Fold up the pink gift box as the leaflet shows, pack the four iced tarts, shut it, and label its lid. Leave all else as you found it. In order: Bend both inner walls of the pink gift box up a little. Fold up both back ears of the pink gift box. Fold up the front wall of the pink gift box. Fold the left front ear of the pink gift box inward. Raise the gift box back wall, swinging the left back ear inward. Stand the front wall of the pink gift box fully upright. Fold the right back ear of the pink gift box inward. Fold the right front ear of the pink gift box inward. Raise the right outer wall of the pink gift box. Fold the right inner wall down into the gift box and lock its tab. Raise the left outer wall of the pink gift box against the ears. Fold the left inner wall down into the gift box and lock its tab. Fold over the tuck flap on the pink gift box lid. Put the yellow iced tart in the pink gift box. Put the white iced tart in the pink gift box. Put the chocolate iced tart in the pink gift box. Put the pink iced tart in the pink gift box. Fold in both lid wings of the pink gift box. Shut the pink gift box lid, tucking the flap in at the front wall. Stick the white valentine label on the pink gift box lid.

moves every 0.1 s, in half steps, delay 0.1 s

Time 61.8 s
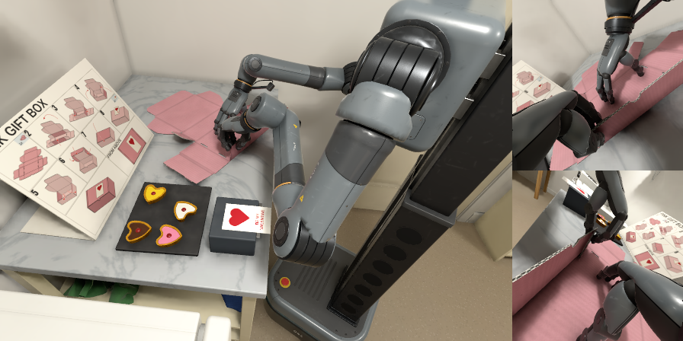C545 R488656456497600500443499418096t517489622i529607623m506618623r482606621e587608468 L491645420497600502579504439005t515463621i525440624m506443622r487443621e525608316

R508542502m500487504 L483448491500522500500t500502500i500497500m500496500r500496500
Rm500485504 L478452489499528498500t501510501i501491500m500490501r499492499
Ri500498501m500482504 L475468491497534499500t501508502i501494501m500494502r499491500e454456471
Rm500481504 L463480495497536499500t501511502i501492501m500491502r499491500e449450474
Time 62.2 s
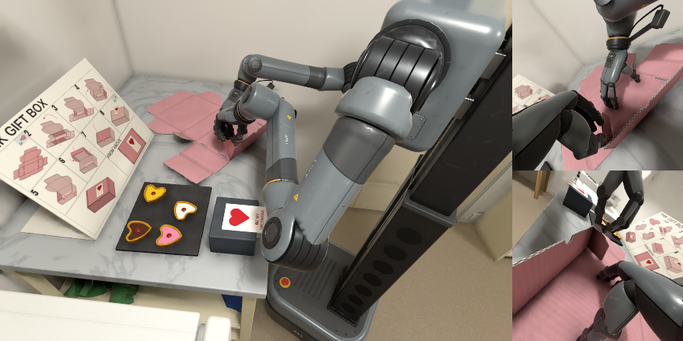C545 R488656455497600500443498418096t517488621i529606623m506617622r482606621e587608467 L488636418498600503567504426016t516468622i525435624m506436623r486438621e519602311

Ri500498501m500479504 L452488499497538499500t501506501i500497500m500496501r499493501
Ri500497501m500478504 L443492504499538498500t500506501i500496500m500494500r499494500
Rm500476503 L438494507498538497500i500499500m500497500r500497500
R511542508i500497500m500475503 L433496512496538497500t500504500i500497500m500496500r500497500
